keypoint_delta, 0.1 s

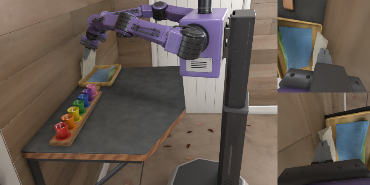R -318 380 1526, -45 89 6, 88 46 -11, 2. L -341 379 1349, -45 89 6, -88 -46 11, 2. Base. Camera 540, -3 42 91, 100 8 0

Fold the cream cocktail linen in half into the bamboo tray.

R497507500493497501501502500 L498507499493497502500502501 B500500500
